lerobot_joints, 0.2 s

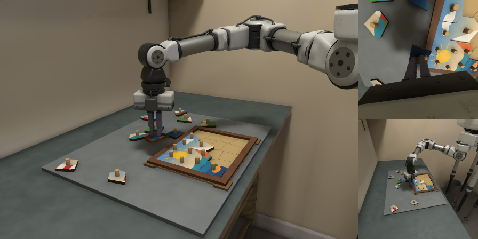R joints 45 97 -96 107 95 -82 -51, 724 65 85, 1 0 -100, -93 -37 -1, 10. Torso joints 632. Base. Camera 294 650 390, 48 -81 -35, -86 -50 -1
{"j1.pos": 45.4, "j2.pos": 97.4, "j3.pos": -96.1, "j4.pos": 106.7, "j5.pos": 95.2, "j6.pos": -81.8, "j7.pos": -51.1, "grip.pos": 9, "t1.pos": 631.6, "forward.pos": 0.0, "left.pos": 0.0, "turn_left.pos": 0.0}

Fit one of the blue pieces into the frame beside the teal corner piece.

{"j1.pos": 48.1, "j2.pos": 98.4, "j3.pos": -96.5, "j4.pos": 112.6, "j5.pos": 95.5, "j6.pos": -80.6, "j7.pos": -37.7, "grip.pos": 0, "t1.pos": 632.6, "forward.pos": 0.0, "left.pos": 0.0, "turn_left.pos": 0.0}
